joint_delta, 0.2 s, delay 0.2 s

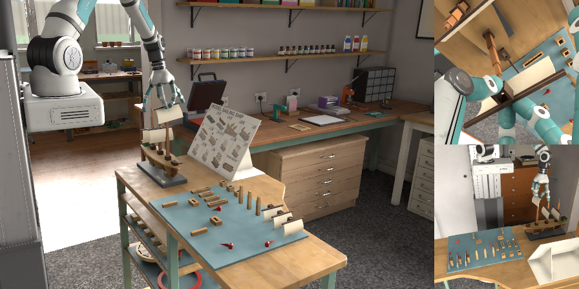R joints -42 34 102 -16 45 138, 494 324 344, 13 -15 -98, 8 -98 16, 16, tips 0 -20 147, 89 -29 145, 8 11 145, -8 11 146, -89 -29 145. Torso joints 938. Base. Camera -27 -1207 703, 42 85 -31, 90 -44 2

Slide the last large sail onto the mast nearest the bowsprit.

R521504514552459438485t500516491i500500500m500489495r501486493l500500500 B500500500
